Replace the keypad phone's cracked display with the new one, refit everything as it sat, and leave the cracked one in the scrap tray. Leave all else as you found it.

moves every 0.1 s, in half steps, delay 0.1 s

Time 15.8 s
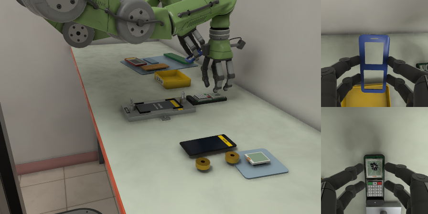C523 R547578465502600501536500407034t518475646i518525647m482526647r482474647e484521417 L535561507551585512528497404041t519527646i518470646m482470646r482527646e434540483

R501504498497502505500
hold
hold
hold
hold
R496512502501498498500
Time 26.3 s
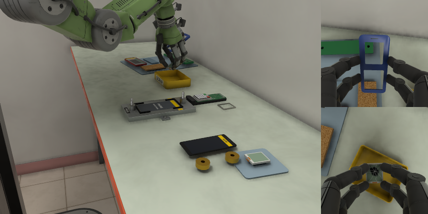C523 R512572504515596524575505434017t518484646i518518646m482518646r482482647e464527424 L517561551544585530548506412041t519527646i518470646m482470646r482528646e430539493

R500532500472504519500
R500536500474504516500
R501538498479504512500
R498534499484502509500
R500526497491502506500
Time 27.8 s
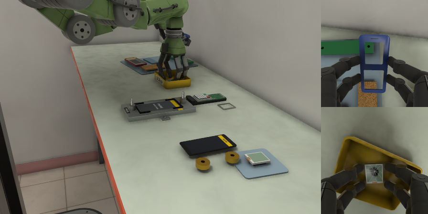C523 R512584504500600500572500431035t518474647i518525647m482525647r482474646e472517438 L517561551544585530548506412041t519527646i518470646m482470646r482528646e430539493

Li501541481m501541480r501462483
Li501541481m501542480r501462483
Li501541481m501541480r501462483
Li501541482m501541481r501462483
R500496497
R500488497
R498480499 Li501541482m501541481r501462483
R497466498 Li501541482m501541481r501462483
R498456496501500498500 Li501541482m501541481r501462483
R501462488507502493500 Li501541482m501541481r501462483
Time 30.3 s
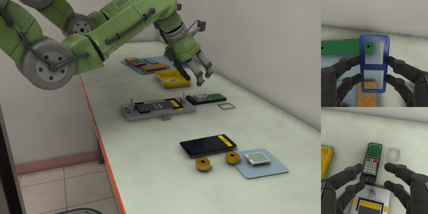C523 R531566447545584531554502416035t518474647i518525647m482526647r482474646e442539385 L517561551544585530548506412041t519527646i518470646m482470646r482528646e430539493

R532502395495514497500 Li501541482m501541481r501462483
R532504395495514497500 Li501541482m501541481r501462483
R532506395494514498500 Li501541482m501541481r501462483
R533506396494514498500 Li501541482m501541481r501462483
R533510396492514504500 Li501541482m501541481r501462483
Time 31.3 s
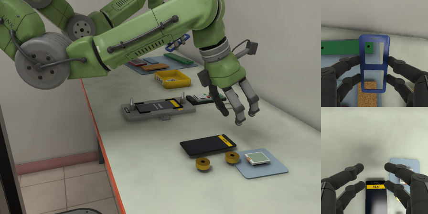C523 R548570393538592509534496406035t518474647i518525647m482526647r482474646e454536384 L517561551544585530548506412041t519527646i518470646m482470646r482528646e430539493

R523516436492510536500 L498498499i501541482m501541481r501462483
R521516446493508534500 Li501541482m501541481r501462483
R514514459494506530500 Li501541482m501541481r501462483
R510514472496504524500 Li501541482m501541481r501462483
R504512483497504518500 Li501541482m501541481r501462483
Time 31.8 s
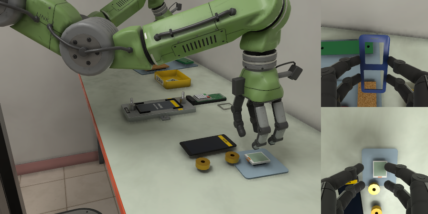C523 R553575378509600501528499404035t518474647i518525647m482526647r482474646e473528382 L517561550544585530548506412041t519527646i518470646m482470646r482528646e430539493

R502508490498504513500 Li501541482m501541481r501462483
Li501541482m501541481r501462483
R498500499499500502500 Li501541482m501541481r502462483
Lt499473490i501541482m501541481r502462483
R497498500500500500500 Li501541482m501541481r502462483
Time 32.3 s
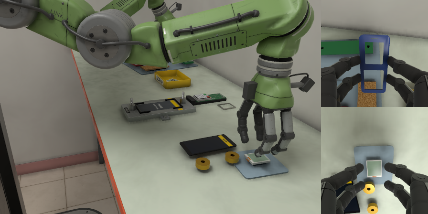C523 R554577376500600500526500403035t518474647i518525647m482526647r482474646e477526381 L517561551544585530548506412041t519527646i518470646m482470646r482528646e430539493

Li501541482m501541481r502462483
R498500499 Li501541482m501541481r502462483
R498506499 Li501541482m501541481r501462483
R498514499 Li501541482m501541481r501462483
R497520500 Li501541482m501541481r501462483
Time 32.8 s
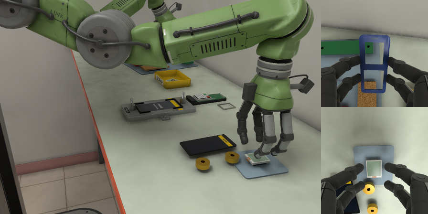C523 R554579376500600500526500403035t518474647i518525647m482526647r482474646e477527381 L517561551544585530548506412041t518528646i518470646m482470646r482528646e430539493

R497520500 Li501541482m501541481r501462483
R497516500 Li501541482m501541481r501462484
R497512500t500503500i500497500m500497500r500503500 Li501541482m501541481r501462484
R500508500t500509500i500492500m500491500r500508500 Li501541482m501541481r501462483
R500504500t500512500i500488500m500488500r500512500
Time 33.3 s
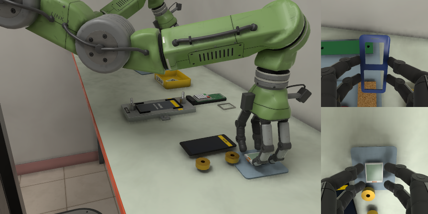C523 R554583376500600500526500403029t518477647i518523647m482523647r482477646e477528381 L517561551544585530548506412041t518528646i518470646m482470646r482528646e430539493

R497502500t500502499i500498499m500497499r500502499
Rt500506498i500491497m500491497r500508498
Rt500507497i500489496m500489496r500511496
Ri500488496m500487496r500513496
Rt500508498i500487496m500486496r500514496
Rt500509497i500486495m500486495r500515495
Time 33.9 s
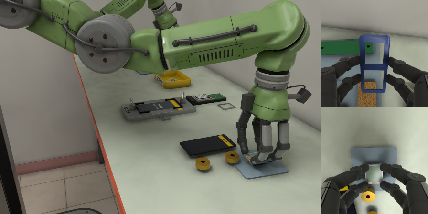C523 R554583376500600500526500403017t518484646i518517646m482517647r482481647e477528382 L517561551544585530548506412041t518528646i518470646m482470646r482528646e430539493

hold
R497496498
R497490500
R498484503500500493500
R495480507503500485500
R494476513503500478500
R492472521503498471500
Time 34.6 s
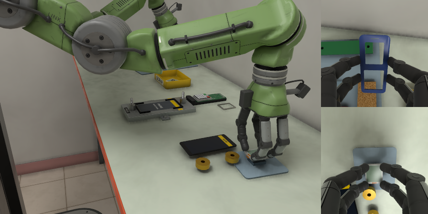C523 R554580377507600501526499403017t518484646i518517646m482517647r482481647e471530382 L517561551544585530548506412041t518528646i518470646m482470646r482528646e430539493

R491472533504498466500
R493474541506498463500
R492476550508498464500
R490478559508498464500
R490478574509498467500
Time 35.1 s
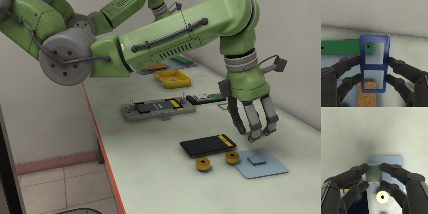C523 R553573388538592506527496404017t518484646i518517646m482517647r482481647e453537384 L517561551544585530548506412041t518528646i518470646m482470646r482528646e430539493

R489480585510496472500
R491482596510496485500
R491486604510494497500
R494488606506494502500
R493492605505494503500
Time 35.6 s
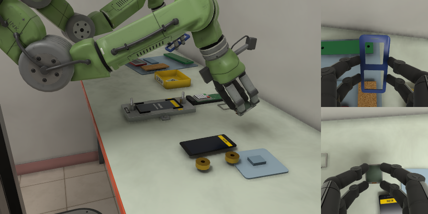C523 R551568413551585515530499405017t518484646i518517646m482517647r482481647e449539387 L517561551544585530548506412041t518528646i518470646m482470646r482528646e430539493

R491498606507494505500
R491502606507494505500
R491506604504494508500
R492512602502496514500
R495516594498496523500
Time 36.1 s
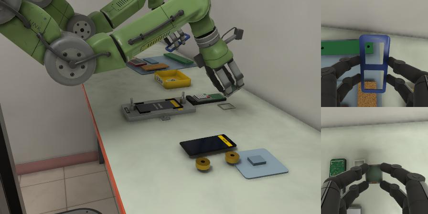C523 R549569441545587520534504406017t518484646i518517646m482517647r482481647e458537395 L517561551544585530548506412041t518528646i518470646m482470646r482528646e430539493

R496516583495494531500
R498518569493494534500
R499520558492496536500
R498518545493496531500
R497516532494498525500
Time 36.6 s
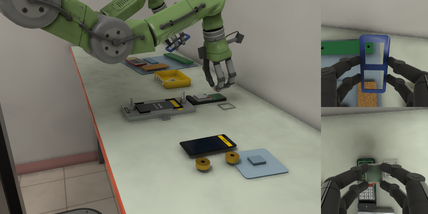C523 R548575461518597515535508407017t518484646i518517646m482517647r482481647e476528409 L517561551544585530548506412041t518528646i518470646m482470646r482528646e430539493

R497516518495498518500
R499514509495498514500
R498510503499498509500
R500506500500500503500
hold
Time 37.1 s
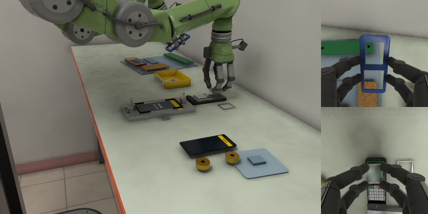C523 R547579466503599511536509407017t518484646i518517646m482517647r482481647e482524414 L517561551544585530548506412041t518528646i518470646m482470646r482528646e430539493

hold
hold
R498508496
R496516495
R496516495
hold
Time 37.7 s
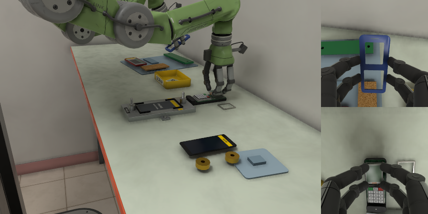C523 R547581465504599511536509407017t518484646i518517646m482517647r482481647e482525413 L517561551544585530548506412041t518528646i518470646m482470646r482528646e430539493

R500502497
R498500496
R496498495
R496498495499500502500
R498500499493500503500
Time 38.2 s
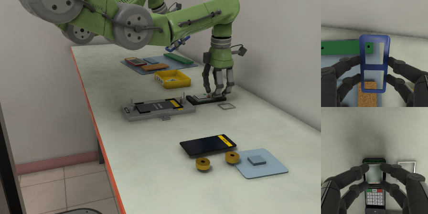C523 R547582464504599511536509407017t518484646i518517646m482517647r482481647e481525413 L517561551544585530548506412041t518528646i518470646m482470646r482528646e430539493

R500502500488500504500
R499502502485500504500
R499502502488500504500
R499502502493500503500
R498502499
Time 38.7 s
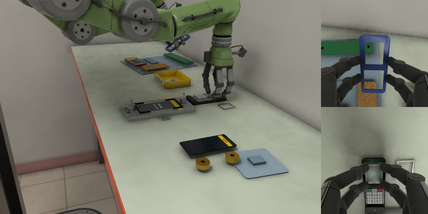C523 R547583465500600501535500406017t518484646i518517646m482517647r482481647e485521418 L517561551544585530548506412041t518528646i518470646m482470646r482528646e430539493

R498502496
hold
Lt501472489i499541482m499541481r499462483
hold
hold
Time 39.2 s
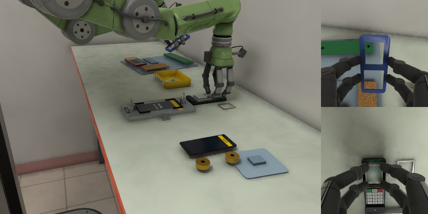C523 R547583465500600500535500406017t518484646i518517646m482517647r482481647e485521418 L517561551544585530548506412041t518528646i518470646m482471646r482528646e430539493

Rt500504498i500491497m500491497r500510497
Rt500497499i500501499m500501499r500501499
Rt500491500i500507500m500507500r500494500
Rt500490500i500509500m500509500r500493500
Rt500493501i500508501m500509501r500492501
R498498499m500504500
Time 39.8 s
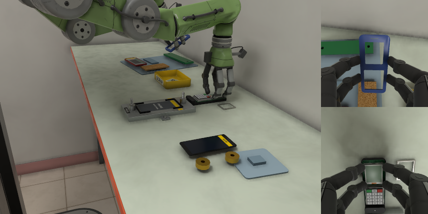C523 R547584465500600500535500406034t518474646i518524646m482525646r482475646e485521418 L517561551544585530548506412041t519527646i518470646m482471646r482528646e430539493

Ri500501500m500501500r500499500
Rt500501500
hold
R500496497
hold
R497496498
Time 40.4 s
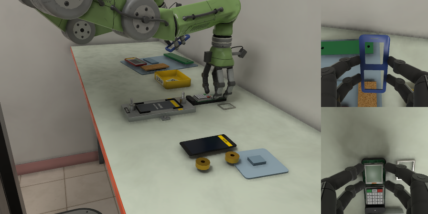C523 R547583465500600500535500406034t518475646i518525646m482526646r482474647e485521418 L517561551544585530548506412041t519527646i518470646m482471646r482528646e430539493

R497490498
R500484497
R502480490
R506480477
R513484460
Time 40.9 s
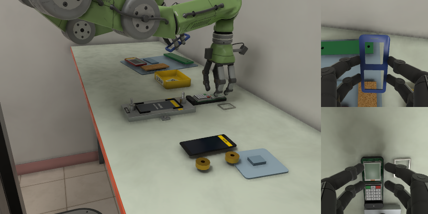C523 R548579463500600500535500406034t518475646i518525646m482526646r482474647e485520417 L517561551544585530548506412041t519527646i518470646m482471646r482528646e430539493

R520490448
R520498448
R517504455
R511510466
R506510477
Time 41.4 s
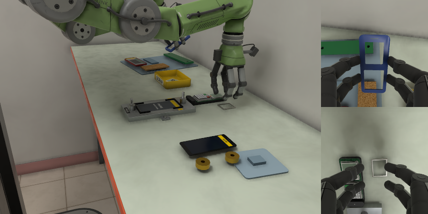C523 R553580451500600501535501406034t518475646i518525646m482526646r482474647e486521411 L517561551544585530548506412041t519527646i518470646m482471646r482528646e430539493

R504504488
R501500496
hold
hold
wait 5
R496514499500498500500
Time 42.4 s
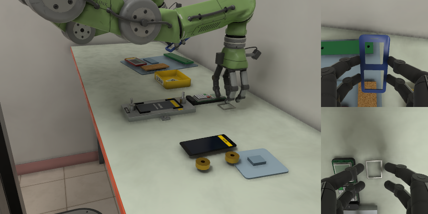C523 R553580450500600500535500406034t518475646i518525646m482526646r482474647e486521411 L517561551544585530548506412041t519527646i518470646m482471646r482528646e430539493

R494528498
R495526497
R498516499t500503500i500498500m500497500r500503500
R498508499t500508500i500492500m500492500r500508500
R498504499t500512500i500489500m500488500r500512500
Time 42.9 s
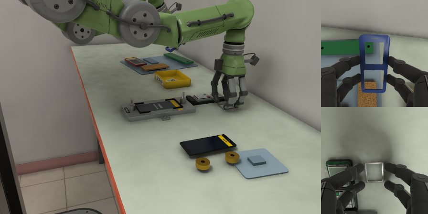C523 R553586450500600500536500407032t518476646i518525646m482525646r482475647e486523411 L517561551544585530548506412041t519527646i518470646m482471646r482528646e430539493

Rt500502500i500498500m500498500r500502500
R497504498t500504499i500493498m500493498r500508498
Rt500506497i500489496m500488496r500512496
Rt500508497i500488496m500487496r500513496
Rt500508497i500487495m500486495r500514495
hold
R497502498
R497496498
R497488498
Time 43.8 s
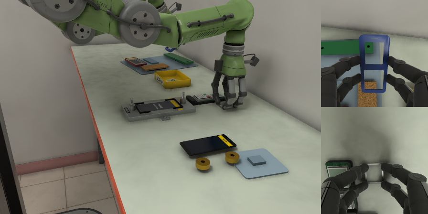C523 R553586450500600500536500407020t518483646i518519646m482519647r482480647e486523411 L517561551544585530548506412041t519527646i518470646m482471646r482528646e430539493

R493472507501500498500
R486462520504500498500
R480464539510500497500
R471476555512500496500
R472488554511500495500
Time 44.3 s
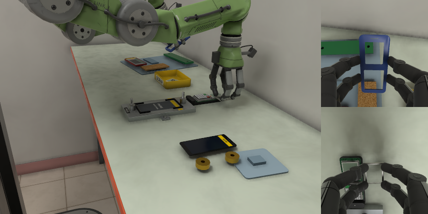C523 R550579456502600505536504407020t518483646i518519646m482519647r482480647e483523412 L517561551544585530548506412041t519527646i518470646m482471646r482528646e430539493

R479498541510502497500
R490502522
R495504507503500500500
hold
hold
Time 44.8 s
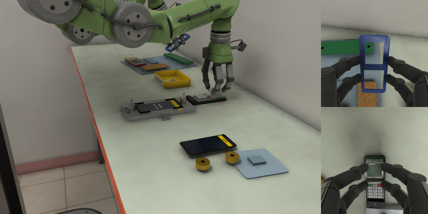C523 R546579464504599510536508407020t518483646i518519646m482519647r482480647e481524413 L517561551544585530548506412041t519527646i518470646m482471646r482528646e430539493

R500498497
hold
R500500497
R500508497
R498516496500502500500
R498514496
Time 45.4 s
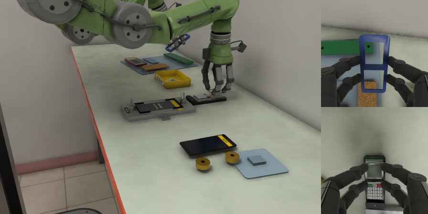C523 R546580464504599510536508407020t518483646i518519646m482519647r482480647e481525413 L517561551544585530548506412041t519527646i518470646m482471646r482528646e430539493

R498508499
hold
hold
R500498500
R500498503
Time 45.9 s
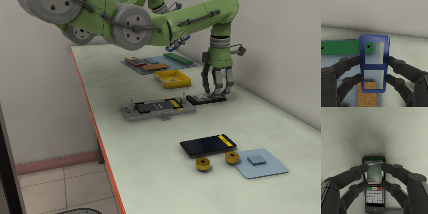C523 R546582464504599510535508407020t518483646i518519646m482519647r482480647e481525413 L517561551544585530548506412041t519527646i518470646m482471646r482528646e430539493

R500500503494500501500
R500502503489500505500
R500502503487500505500
R499502502488500504500
R498502499493500503500
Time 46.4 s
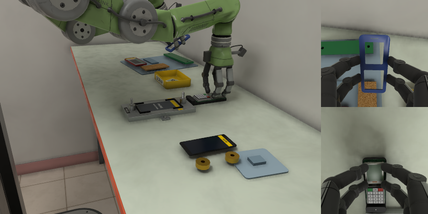C523 R547583465501600502535501406020t518483646i518519646m482519647r482480647e484521417 L517561551544585530548506412041t519527646i518470646m482471646r482528646e430539493

R498504499
hold
R498502496
hold
hold
L503500482499500502500
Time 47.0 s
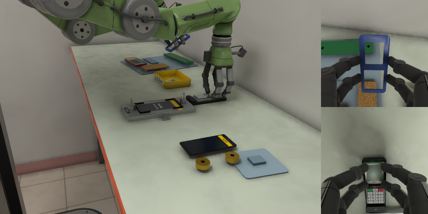C523 R547583465500600501535501406020t518483646i518519646m482519647r482480647e485521418 L517561551544585530548506412041t519527646i518470646m482471646r482528646e430539493

R497500498t500504498i500491497m500491497r500510497 L508504464497502505500
Rt500497499i500500499m500499499r500501499 L513508443495502507500
Rt500492500i500506500m500505500r500495500 L518510425494504505500
R500498497t500492501i500507501m500507500r500494500 L522512410493504503500
R500496497m500508501r500493500 L523512401494504501500
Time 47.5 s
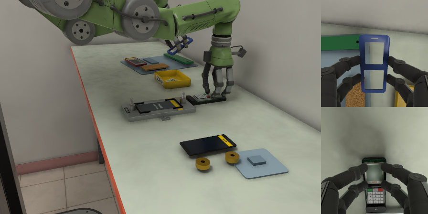C523 R547583465500600501535501406027t518478646i518521646m482521646r482479646e485521418 L520563537541587525546504411041t519527646i518470646m482471646r482528646e431539489

R500490497m500504500r500496500 L523514397493506500500
R498482496500500497500i500501500m500501500r500499500 L523514397494506498500
R503472485501500491500 L525514398494506498500
R510462468506500485500r500501500 L525514395492506497500
R520458443509500477500 L525512395493506495500
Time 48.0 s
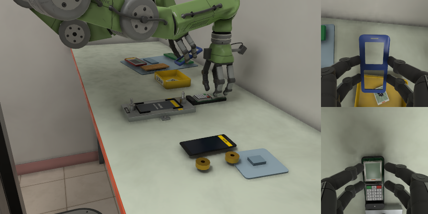C523 R548579463504600502535500406035t518475647i518526647m482526646r482474646e482522415 L527568510543588519541500409041t519527646i518470646m482471646r482528646e430541482

R527458424510502472500 L523512397493506495500
R533462411510502468500 L525514398493506495500
R538464407509502467500 L525516398493506495500
R537468409507502469500 L524518402493504507500
R535470415509500470500 L524518407492504519500
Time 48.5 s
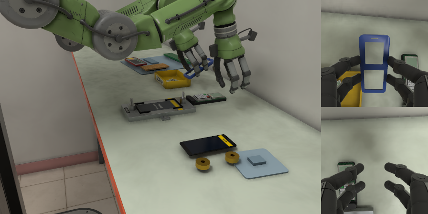C523 R557568442531595510534499406035t518475647i518526647m482526646r482474646e471530400 L534572483546588512537494407041t519527646i518470646m482471646r482528646e434541476

R530474426508500474500 L523516421490504528500
R524478438506502477500 L518516437491504533500
R517482455504502483500 L514514456493502534500
R509486470502500490500 L510512465493502534500
R503492485502500494500 L506510477494502530500
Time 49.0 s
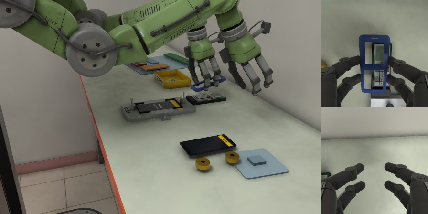C523 R564562426549586516533499406035t518475647i518526647m482526646r482474646e464534392 L539577465520598506536498407041t519527646i518470646m482471646r482528646e453530471

R500496497 L503508485494502525500
L501508491495500521500
R497498500 L501504496497500515500
L498508499497500508500
L497510500
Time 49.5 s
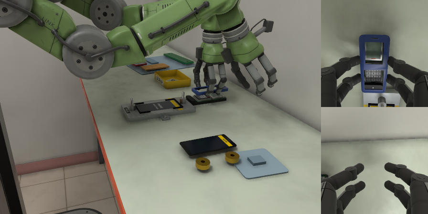C523 R565561424550585517533499406035t518475647i518526647m482526646r482474646e464535392 L540580461500600502535502407041t519527646i518470646m482471646r482528646e463523470

L499508502
L499504502
hold
hold
L497498500
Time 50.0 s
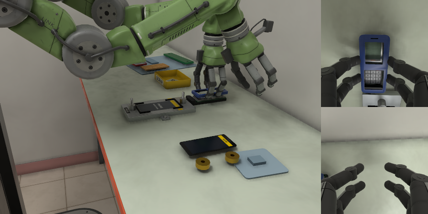C523 R565561424550585517533499406035t518475647i518526647m482526646r482474646e464535392 L540582462500600501536501407041t519527646i518470646m482471646r482528646e463523470

hold
hold
hold
L496498502
R498498503 L497498505
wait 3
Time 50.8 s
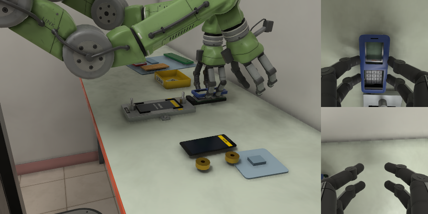C523 R565561425550585517533499406035t518475647i518526647m482526646r482474646e464535392 L540582462500600501536501407041t519527646i518470646m482471646r482528646e463523470

L497506500t500466485i501548475m501548474r501454475
L497514500t500465484i501550473m501550472r501452473
L497516500
R497498500 L497512500
L497508500
